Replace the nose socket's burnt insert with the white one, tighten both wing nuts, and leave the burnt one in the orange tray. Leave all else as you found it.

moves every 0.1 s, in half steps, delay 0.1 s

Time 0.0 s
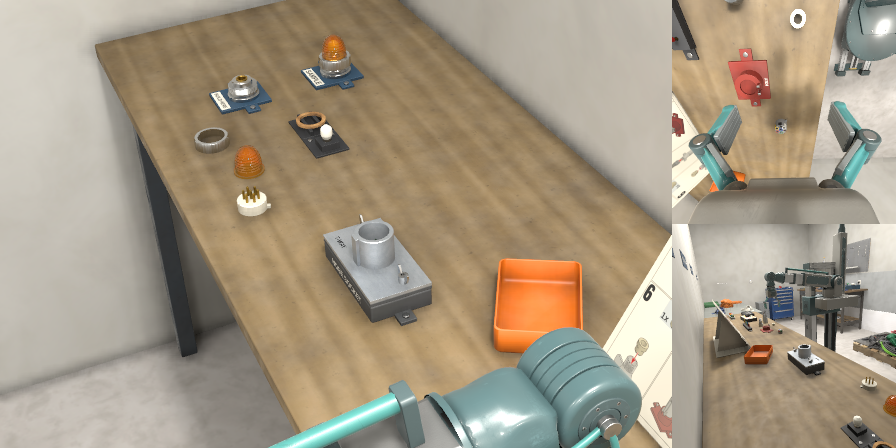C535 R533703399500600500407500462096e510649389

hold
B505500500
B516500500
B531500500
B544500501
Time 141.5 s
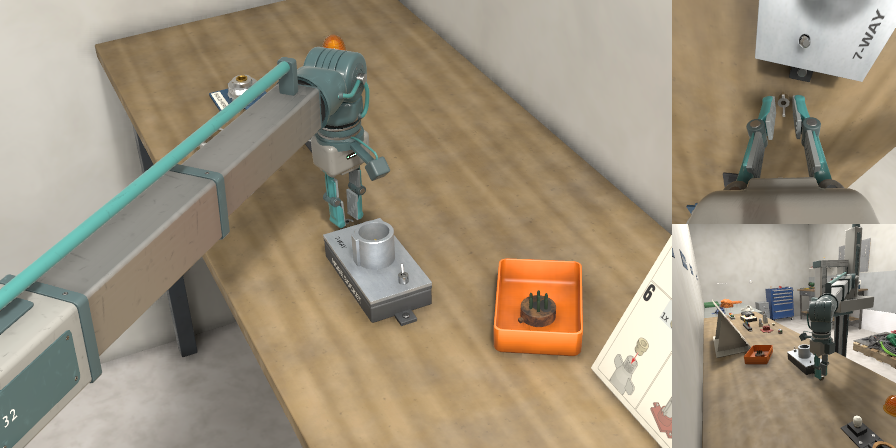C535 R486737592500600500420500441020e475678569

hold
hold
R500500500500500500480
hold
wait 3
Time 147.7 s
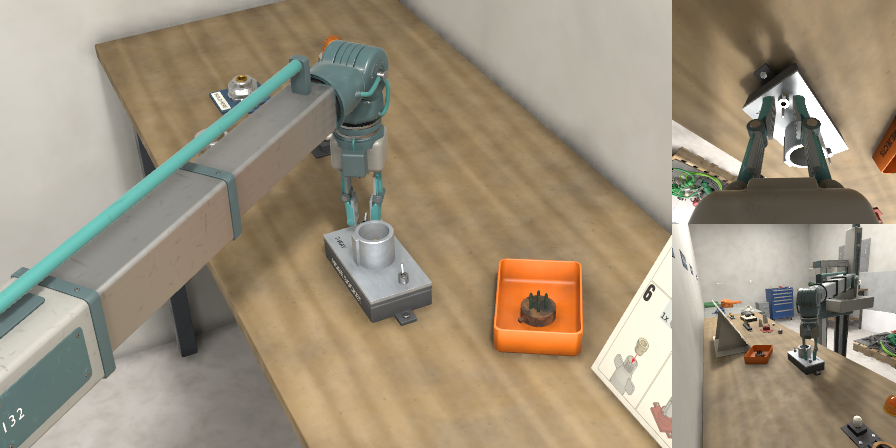C535 R493724575500600500600500505020e481668553

R500486500500350500500
R500494500500344500500
R500498500500344500500
R500500500500344500500
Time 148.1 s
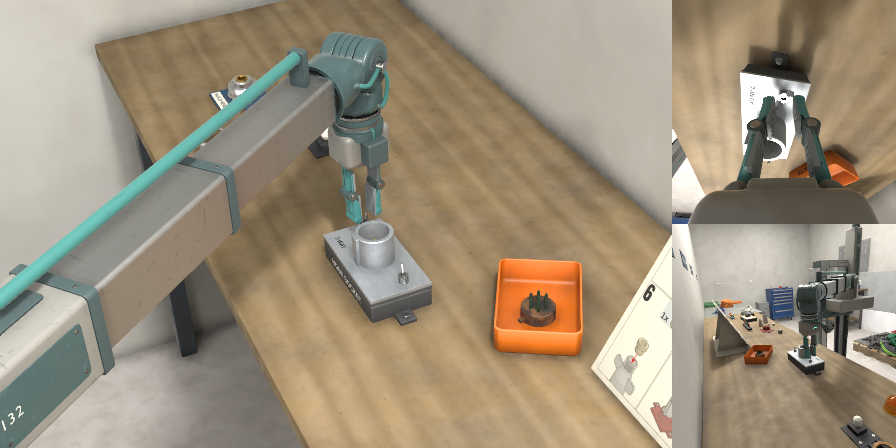C535 R493723575500600500560500580020e481666553

R500500500500344500500
R500500500500342500500
R500500500500342500500
R500500500500342500500
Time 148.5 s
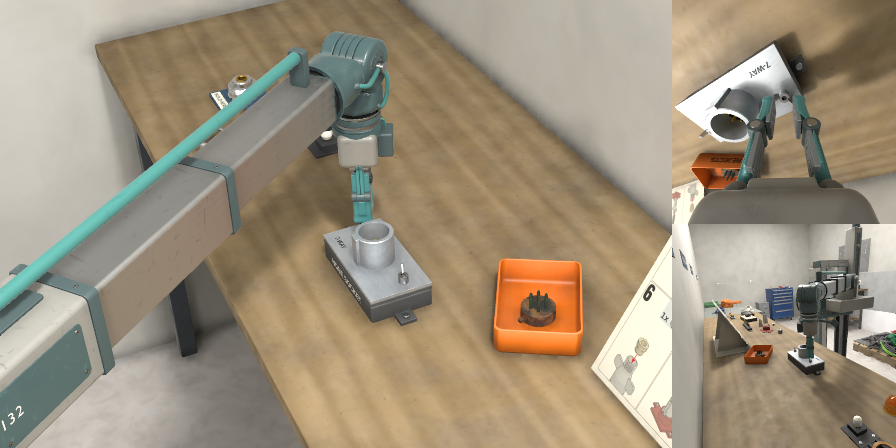C535 R493723575500600500474500597020e481666553

R500500500500344500500
R500500500500344500500
R500500500500342500500
R500500500499342498500
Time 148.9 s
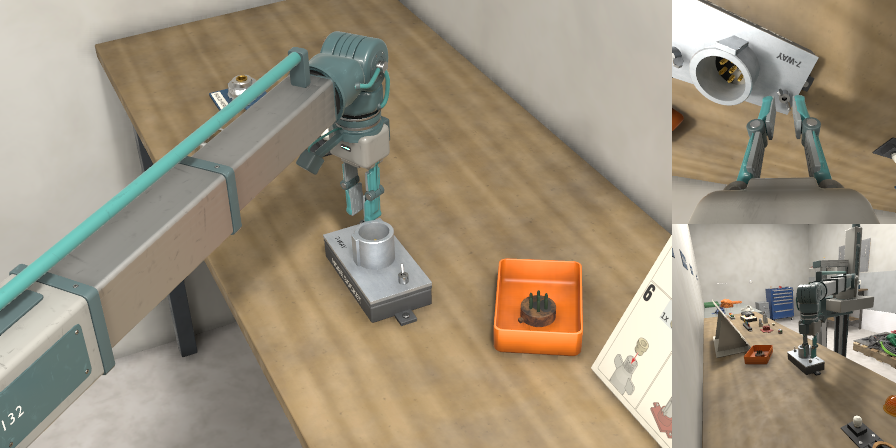C535 R493723575500600500414500550020e481666553

R500500500499342498500
R500500500500344500500
R500500500500344500500
R500500500500344500500
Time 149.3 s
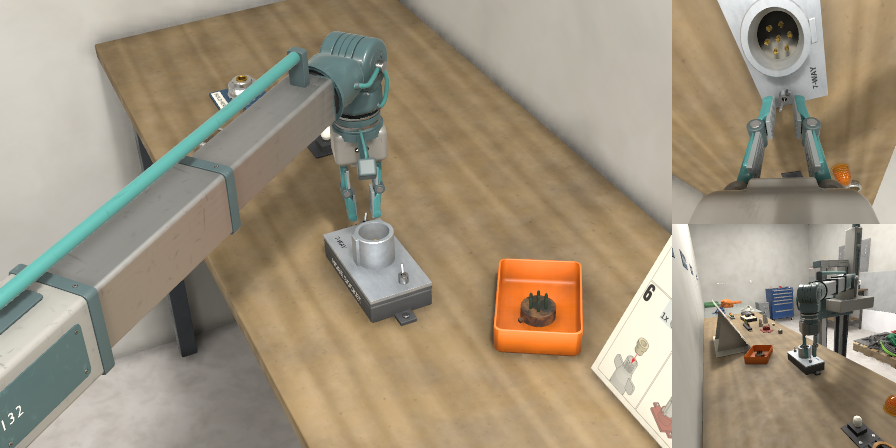C535 R493723575500600500407500464020e481666554

R500500500500342500500
R500500500500342500500
R500500500500342500500
R500500500500342500500
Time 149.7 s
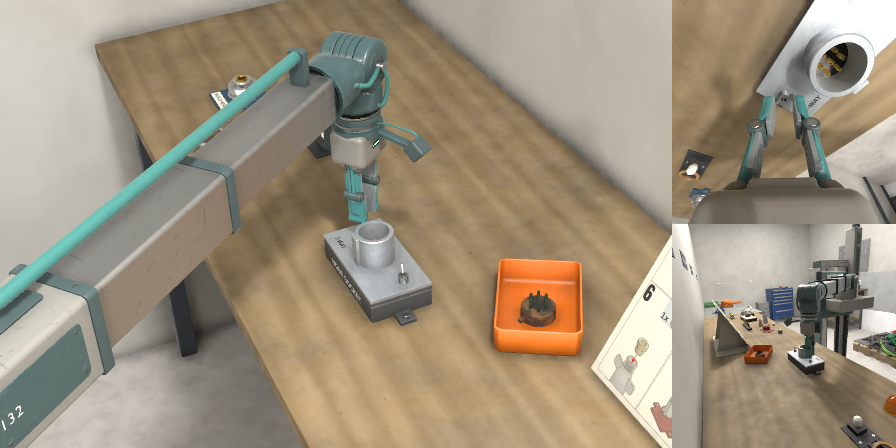C535 R493723575500600500481500402020e481666554

R500500500500344500500
R500500500500344500500
R500502500500352500500
R500512500500392500500
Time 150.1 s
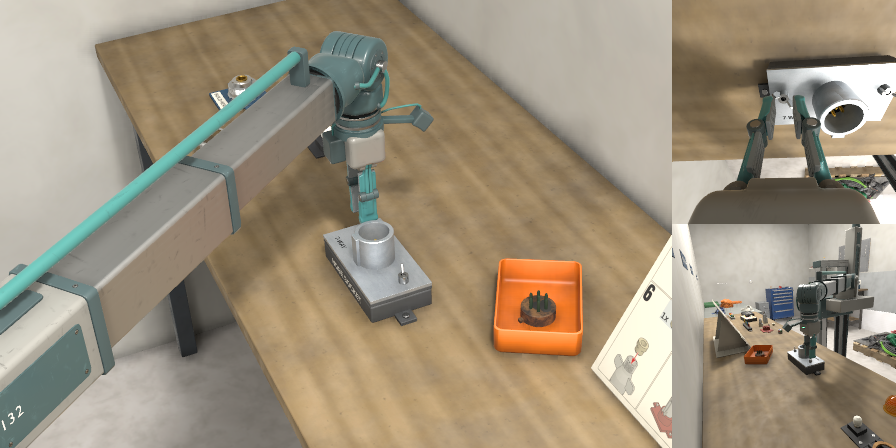C535 R493723575500600500563500422020e481666554

R500522500500440500500
R500522500
hold
hold
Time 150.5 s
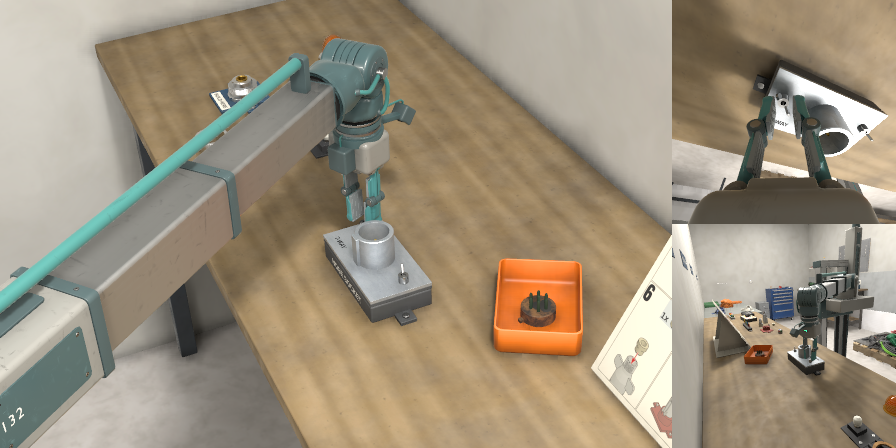C535 R493726575500600500575500434020e481669554

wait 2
R500500500500500500480
R498500501500502500500
R498500501500504500500
R498500501500514500500
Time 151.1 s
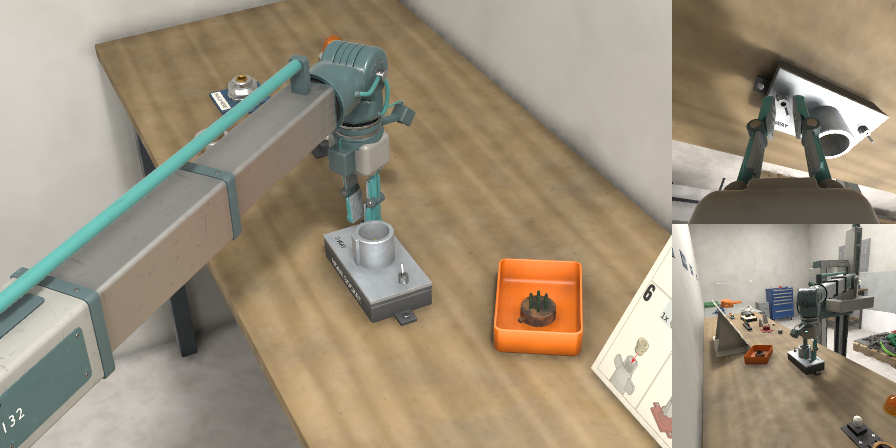C535 R492726575500600500574500433010e480669554

R500500500500554500500
R500500500500600500500
R500500500500634500500
R500500500500648500500
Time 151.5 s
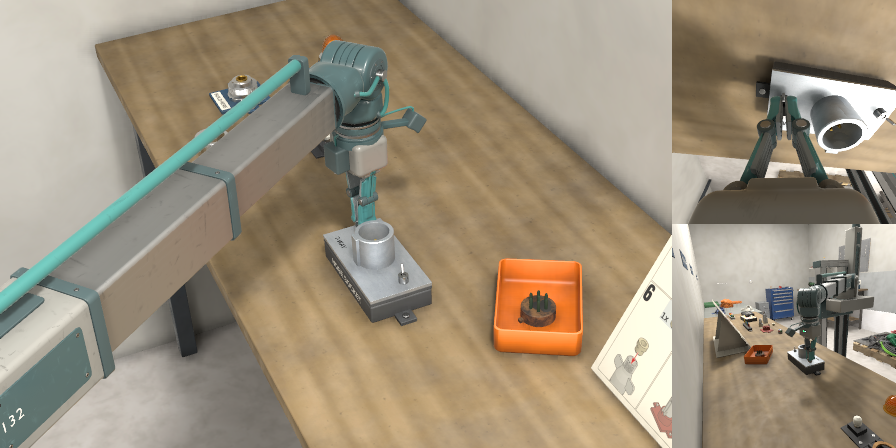C535 R492726576500600500538500408003e480669554

R500500500500654500500
R500500500500656500500
R500500500500658500500
R500500500500658500500
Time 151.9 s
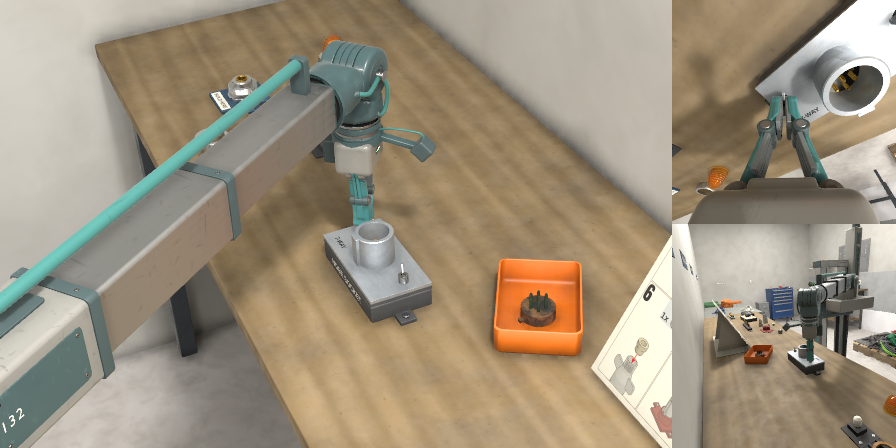C535 R492726576500600500453500412002e480669554

R500500500500656500500
R500500500500656500500
R500500500500656500500
R500500500500658500500
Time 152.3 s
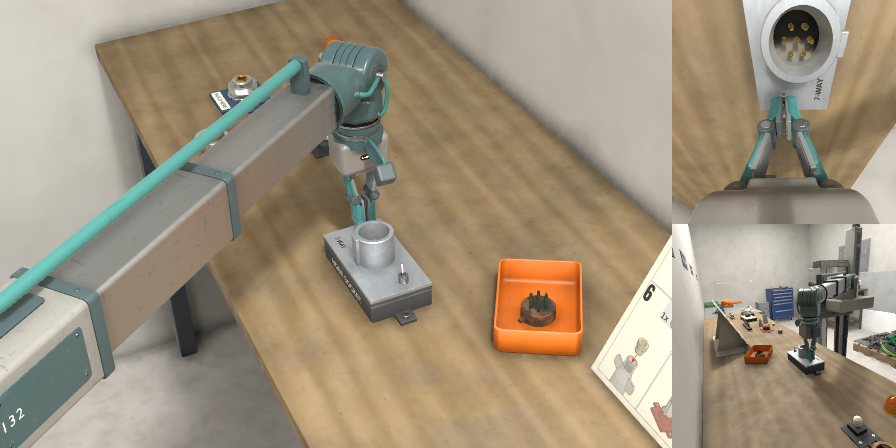C535 R492726576500600500400500493002e480669554

R500500500500658500500
R500500500500658500500
R500500500500656500500
R500500500500656500500
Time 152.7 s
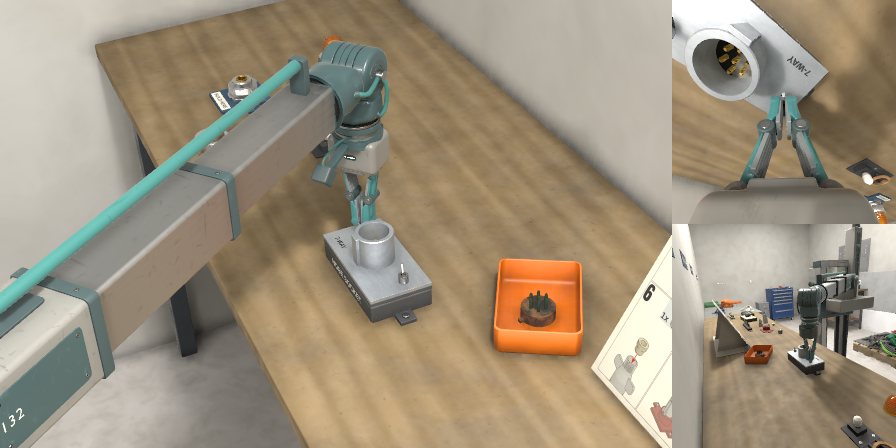C535 R493727576500600500432500573002e480669554

R500500500500656500500
R500500500500658500500
R500500500500658500500
R500500500500658500500
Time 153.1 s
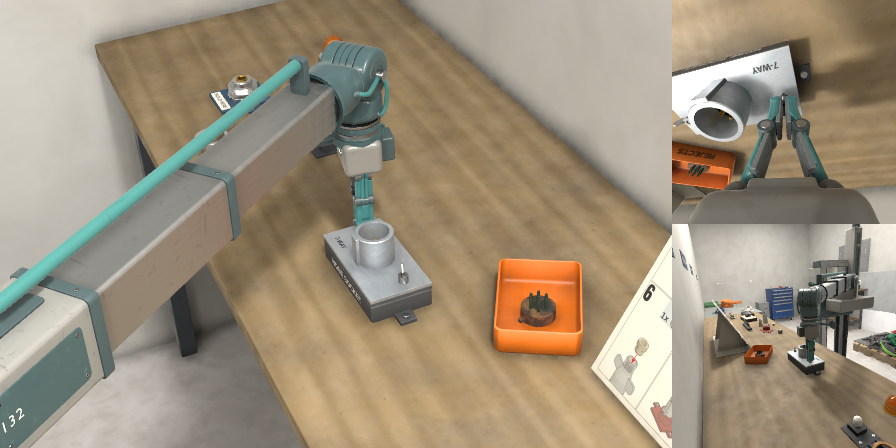C535 R493727576500600500515500599002e480669554

R500500500500656500500
R500500500500656500500
R500500500500656500500
R500500500500658500500
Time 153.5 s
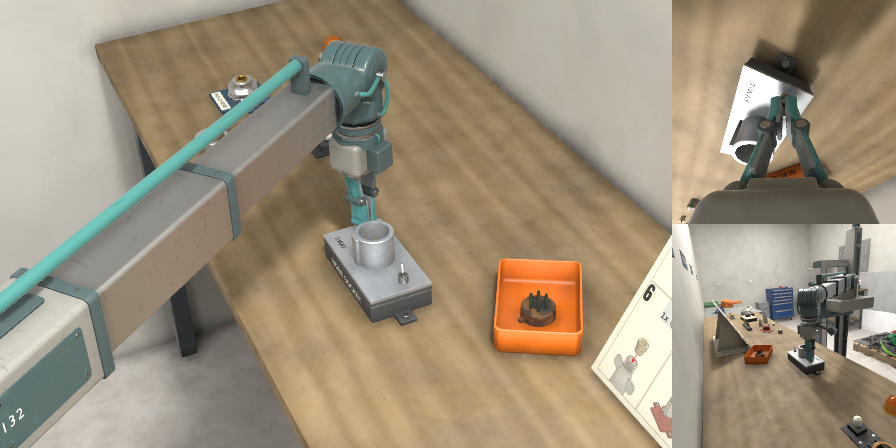C535 R493727576500600500586500550002e481669554

R500500500500658500500
R500500500500650500500
R500500500500608500500
hold
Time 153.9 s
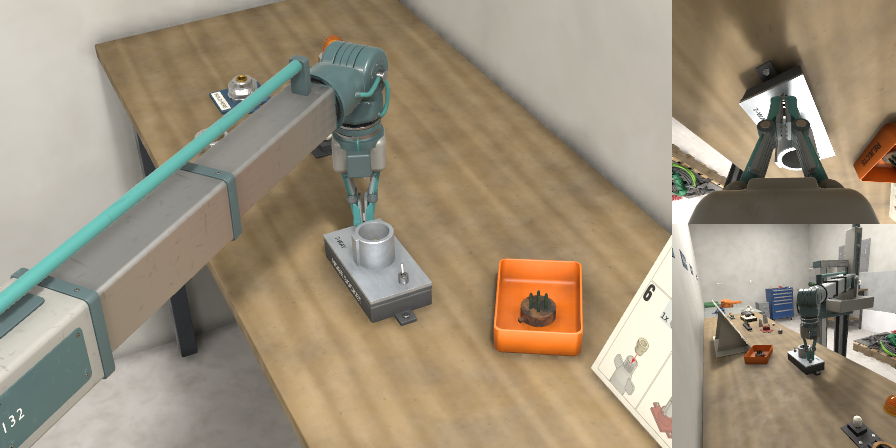C535 R492727576500600500597500477002e481669554

hold
hold
hold
hold
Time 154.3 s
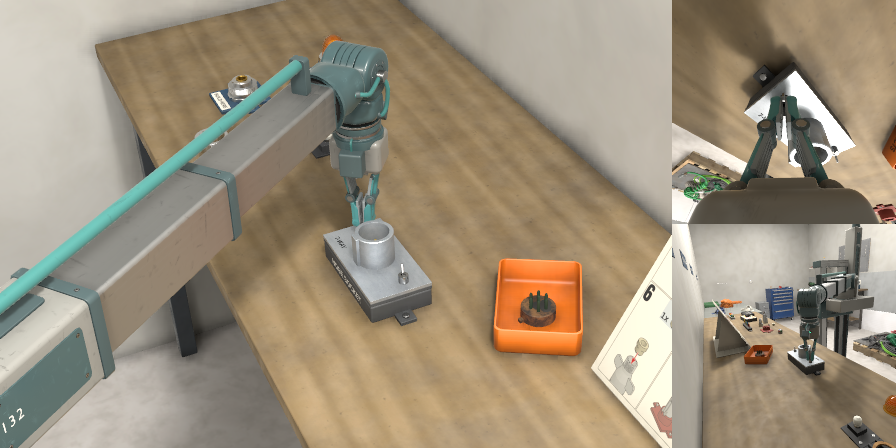C535 R492727576500600500596500472002e481669554

R500500500500500500514
hold
hold
R500498500500490500500
R500488500500448500500
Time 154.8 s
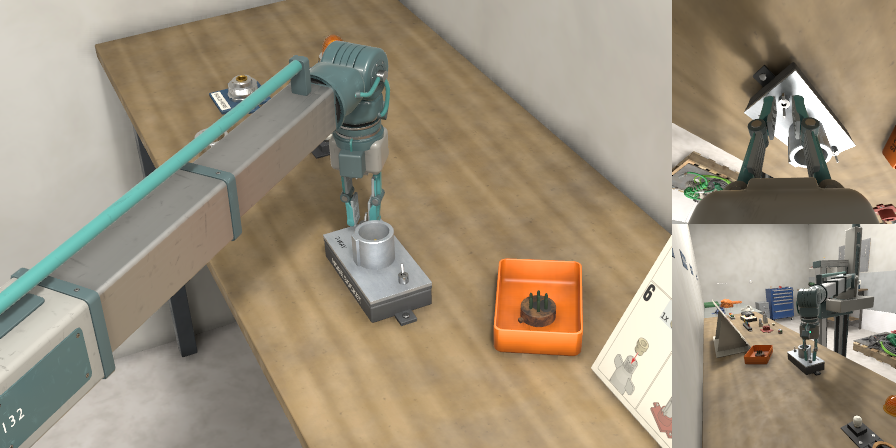C535 R492727576500600500596500472020e481669554

R500478500500402500500
R500478500500366500500
R500486500500350500500
R500494500500344500500
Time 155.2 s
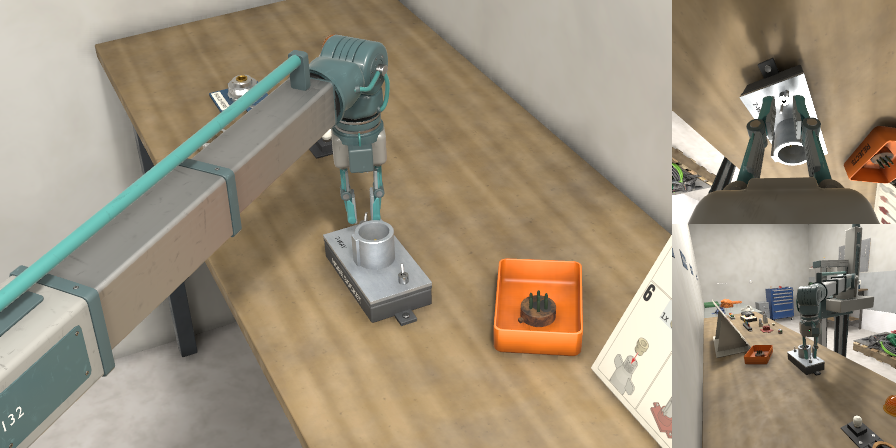C535 R493724576500600500597500526020e481666554

R500498500500344500500
R500500500500344500500
R500500500500344500500
R500500500500342500500
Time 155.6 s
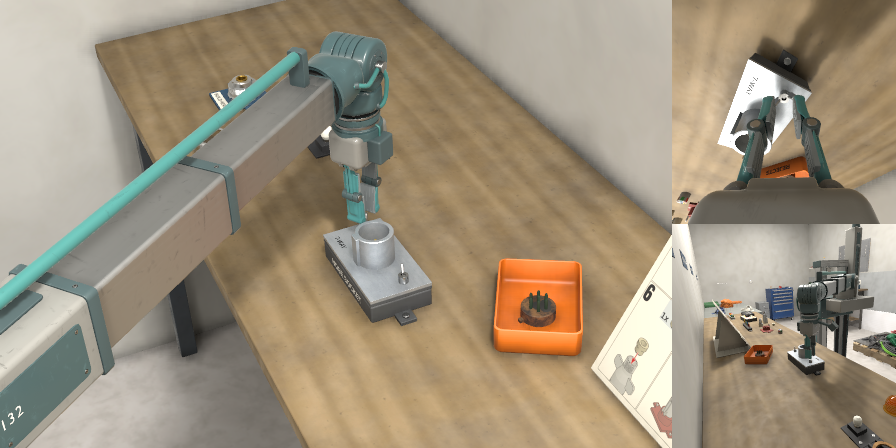C535 R493723576500600500530500595020e480666554

R500500500500342500500
R500500500500342500500
R500500500500342500500
R500500500500344500500
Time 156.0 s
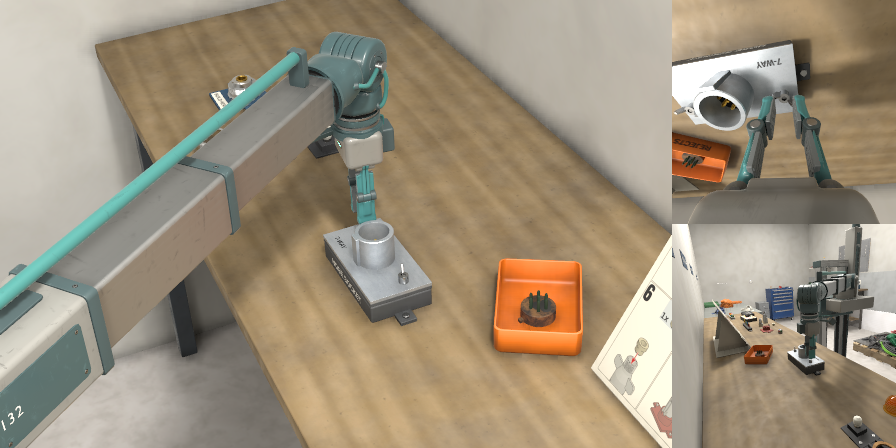C535 R492723576500600500444500583020e480666554

R500500500500344500500
R500500500500344500500
R500500500500342500500
R500500500500342500500
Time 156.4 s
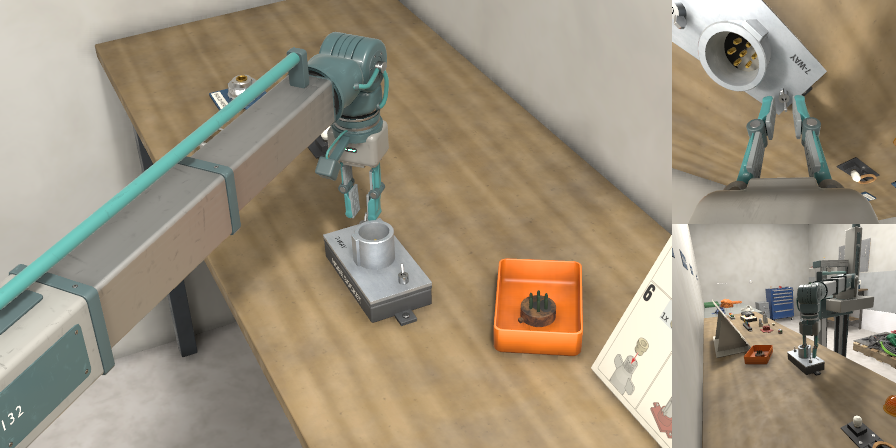C535 R492723576500600500400500508020e480666554

R500500500500342500500
R500500500500342500500
R500500500500344500500
R500500500500344500500
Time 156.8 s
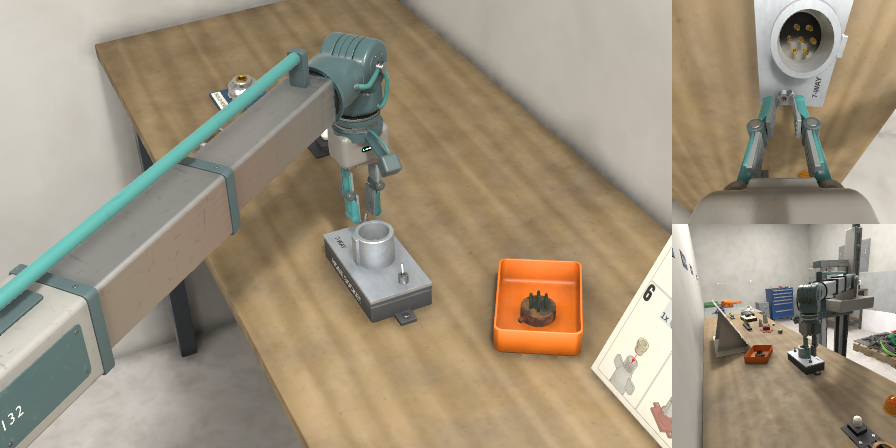C535 R492723576500600500424500435020e481666554

R500500500500344500500
R500500500500342500500
R500500500500342500500
R500500500500342500500
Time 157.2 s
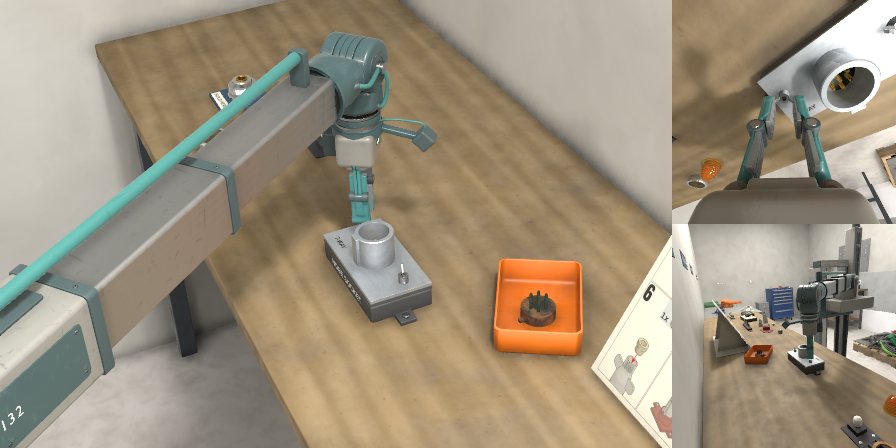C535 R492723576500600500503500400020e481666554

R500502500500352500500
R500512500500392500500
R500522500
R500522500
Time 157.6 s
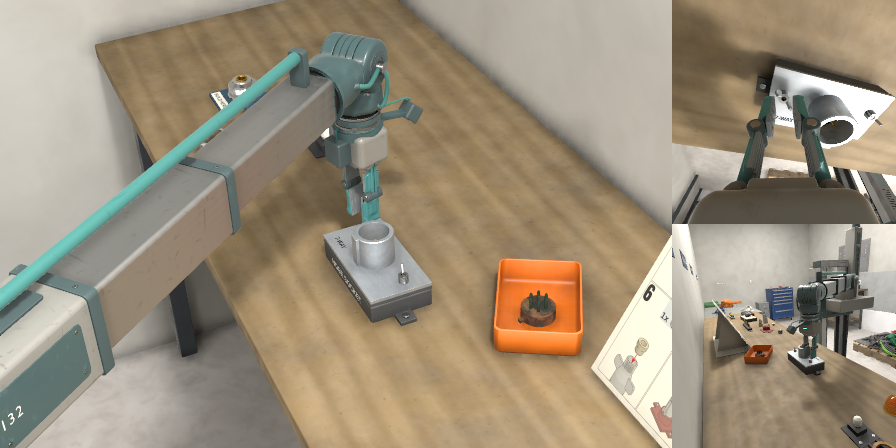C535 R492724576500600500571500430020e481667554

hold
hold
hold
hold
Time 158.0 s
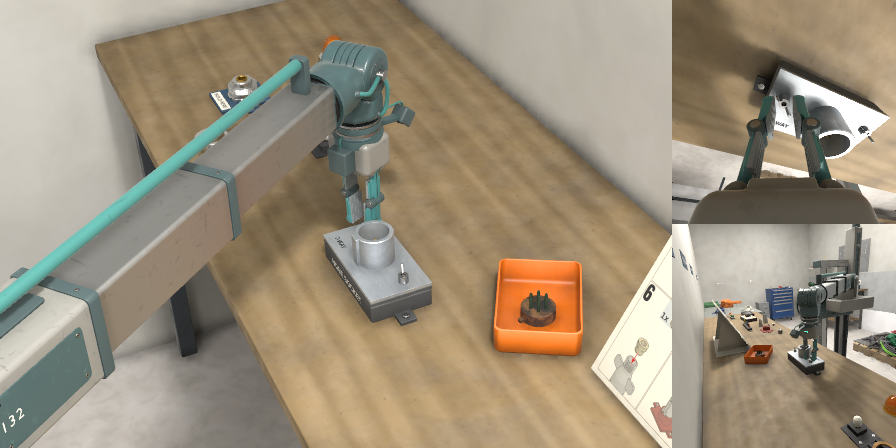C535 R492727576500600500575500434020e481669554

R500500500500500500480
R500500500500502500500
R500500500500504500500
R500500500500512500500
R500500500500552500500
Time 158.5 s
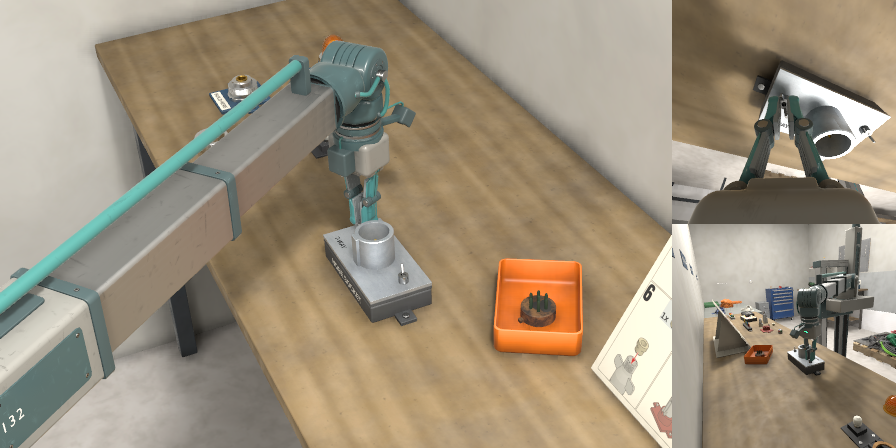C535 R493727576500600500573500432003e481669554

R500500500500600500500
R500500500500634500500
R500500500500650500500
R500500500500654500500
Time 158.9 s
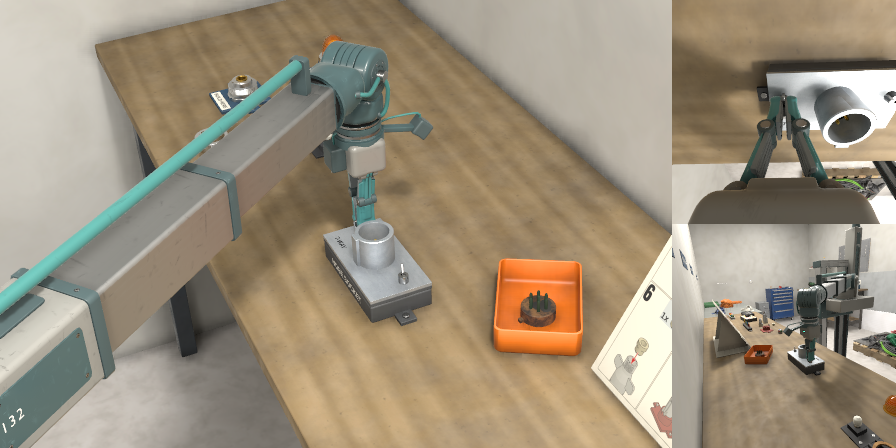C535 R493727576500600500518500402002e481669554

R500500500500656500500
R500500500500658500500
R500500500500658500500
R500500500500658500500
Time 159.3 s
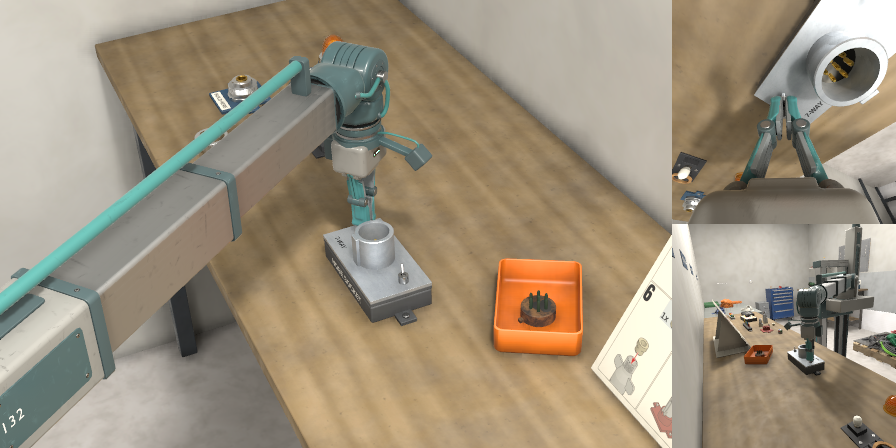C535 R493727576500600500434500425002e481669554

R500500500500656500500
R500500500500656500500
R500500500500656500500
R500500500500658500500
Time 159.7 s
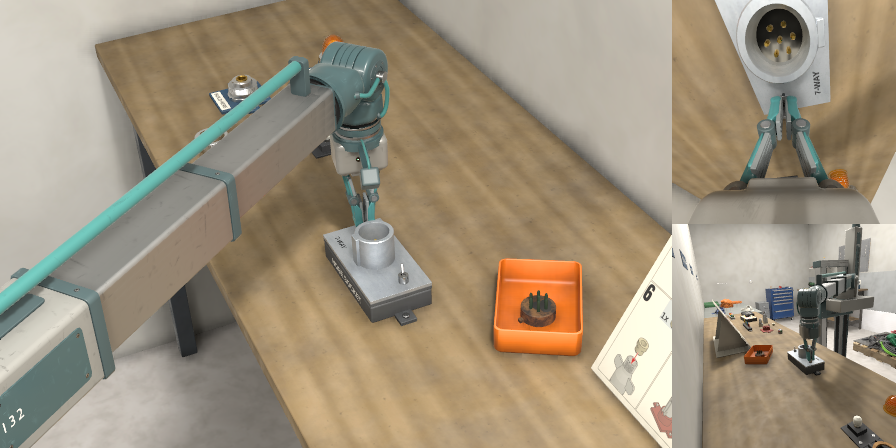C535 R492727576500600500400500504002e480669553

R500500500500658500500
R500500500500658500500
R500500500500656500500
R500500500500656500500
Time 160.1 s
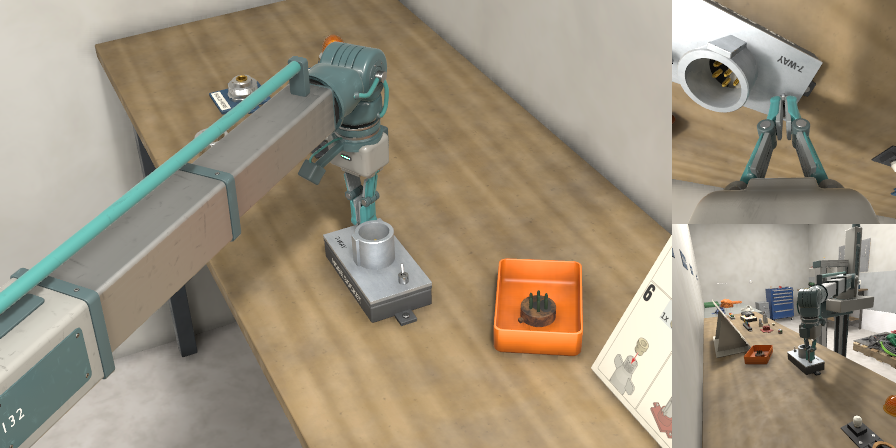C535 R492727576500600500441500581002e480669554

R500500500500656500500
R500500500500658500500
R500500500500658500500
R500500500500658500500
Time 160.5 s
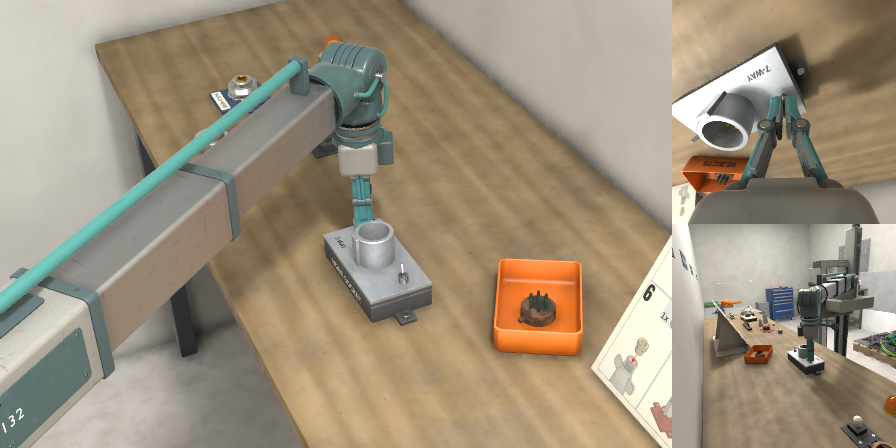C535 R492727576500600500526500597002e480669554

R500500500500656500500
R500500500500656500500
R500500500502656499500
R500500500502658499500
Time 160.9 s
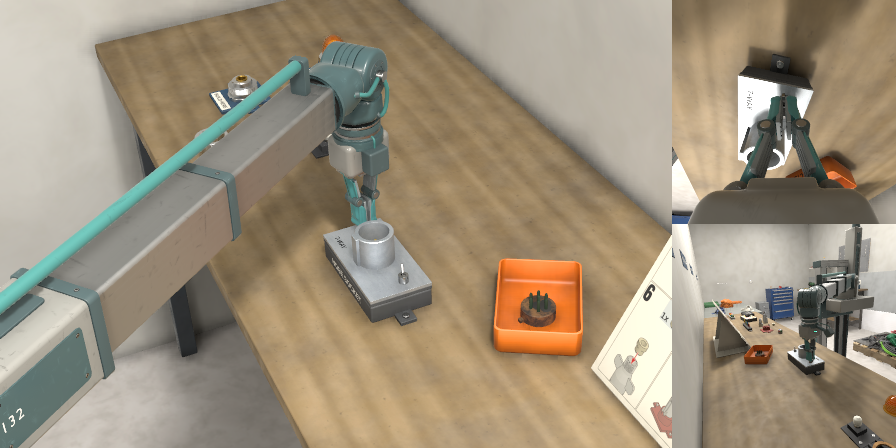C535 R492727576500600500595500530002e480669554

R500500500500650500500
R500500500500608500500
R500500500500560500500
hold
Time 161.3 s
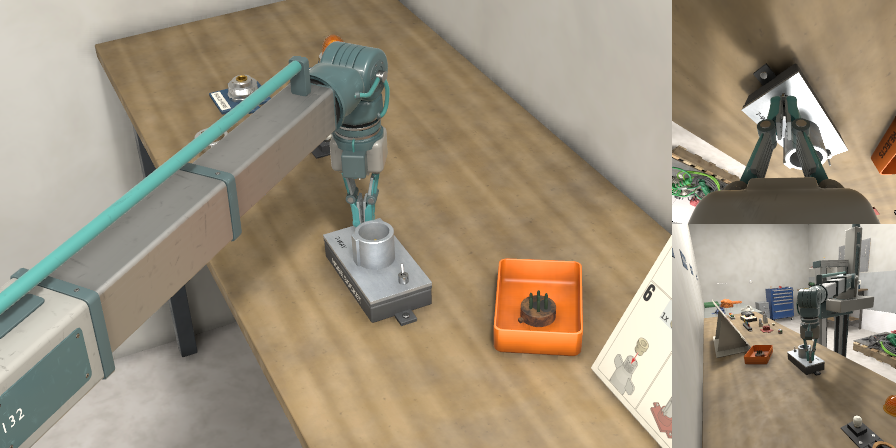C535 R492727576500600500596500473002e480669554

hold
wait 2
R500500500500500500514
R500500500500498500500
hold
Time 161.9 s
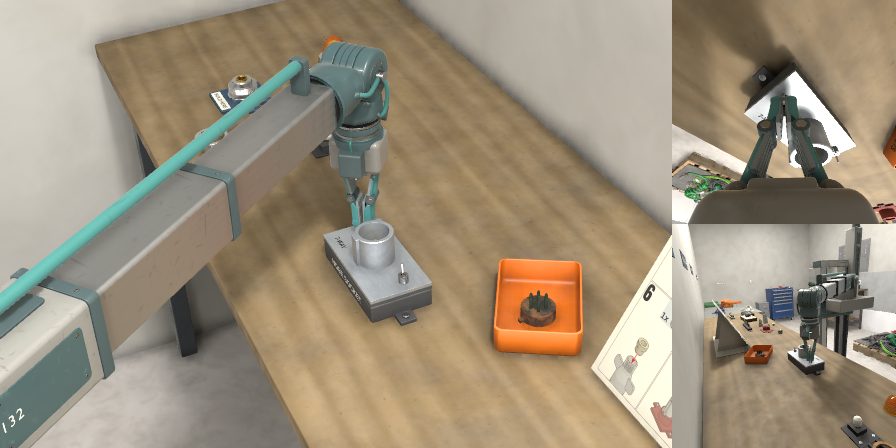C535 R492727576500600500596500472003e480669554

R500498500500490500500
R500488500500448500500
R500478500500402500500
R500478500500366500500
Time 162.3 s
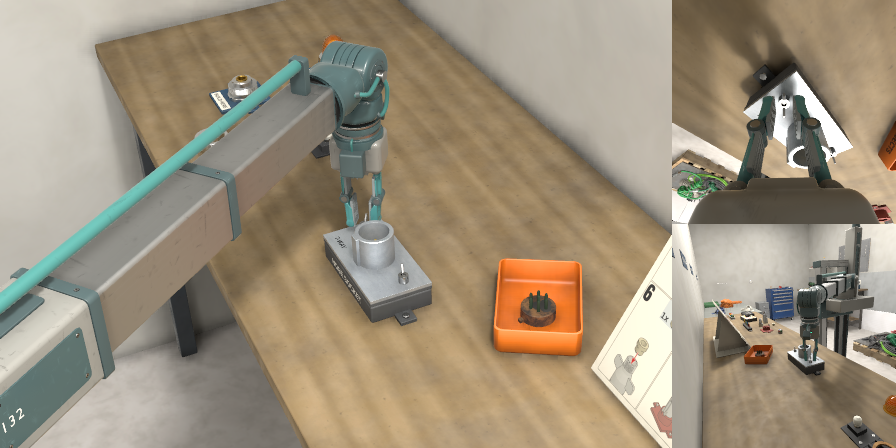C535 R492725576500600500600500496020e480668554

R500486500500350500500
R500494500500344500500
R500498500500344500500
R500500500500344500500
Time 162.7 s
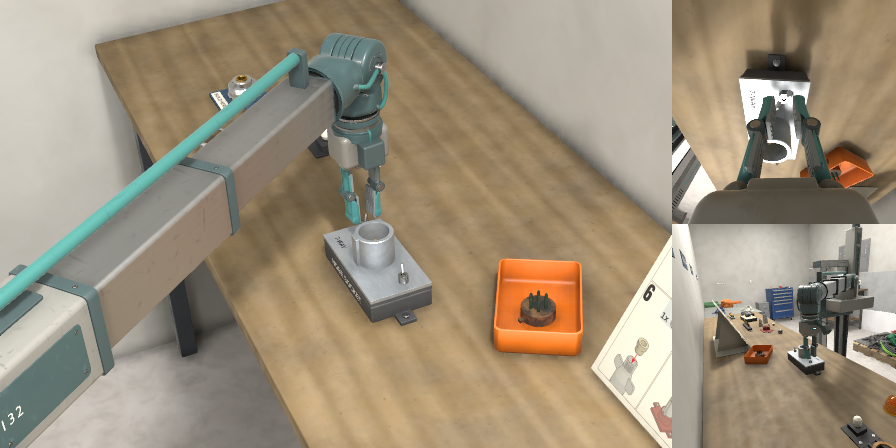C535 R492724576500600500576500565020e480666554

R500500500500344500500
R500500500500342500500
R500500500500342500500
R500500500500342500500
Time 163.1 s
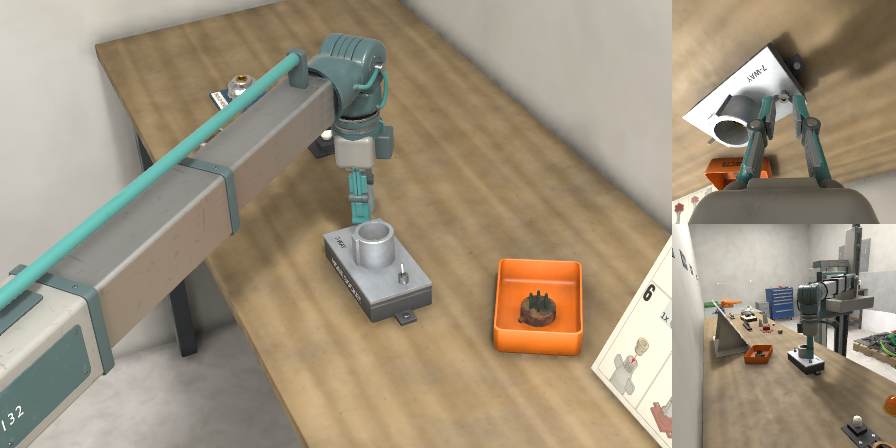C535 R492724576500600500485500599020e480666554

R500500500500344500500
R500500500500344500500
R500500500500342500500
R500500500500342500500
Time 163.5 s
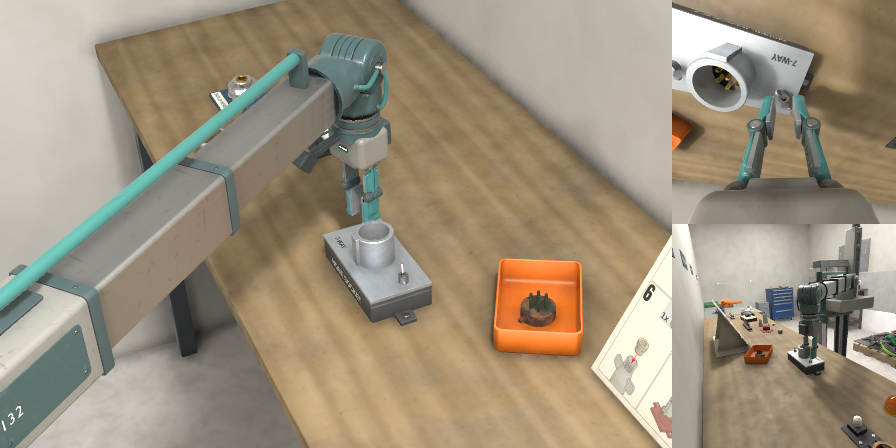C535 R492724576500600500420500560020e480666553

R500500500500342500500
R500500500499344498500
R500500500499344498500
R500500500500344500500
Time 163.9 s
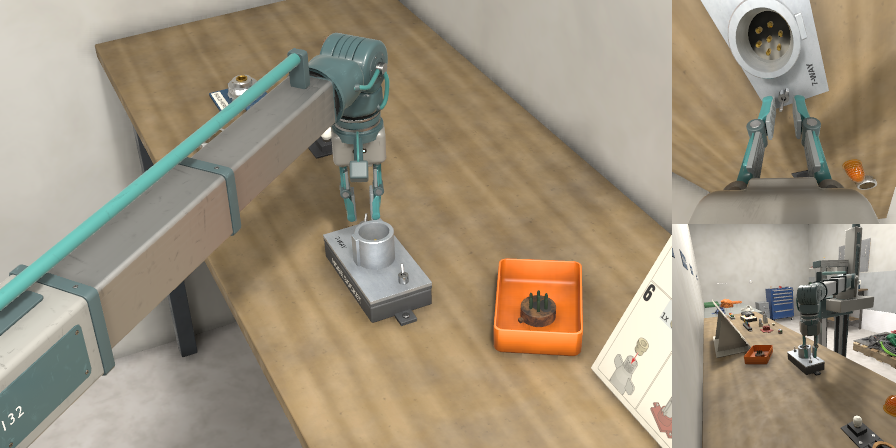C535 R492724576500600500407500464020e480666554

R500500500500342500500
R500500500500342500500
R500500500500342500500
R500500500500342500500
